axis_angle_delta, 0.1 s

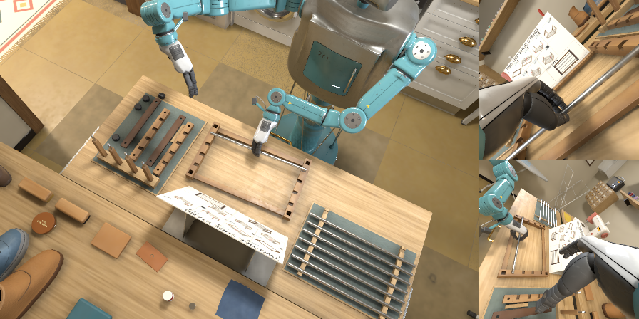R 571 -350 352, 0 0 -100, 42 91 0, 96, tips 15 -12 123, 21 106 124, 4 106 125. L 506 -80 49, 26 10 -96, -94 -19 -28, 7, tips 15 -35 124, 22 -57 126, 5 -58 125. Base. Camera 1100 150 1271, -38 -20 -90, -55 84 5

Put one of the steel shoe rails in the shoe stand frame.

right position: 0.0 0.0 0.0; thumb: 0.0 0.0 0.0
left position: -0.1 0.0 -0.8; rotation: -0.59 -0.80 0.00 1.0; gripper: 0.0; thumb: 0.2 -1.2 -0.4; index: -0.2 0.8 -0.4; middle: 0.0 0.4 -0.2
base: 0.0 0.0 0.0
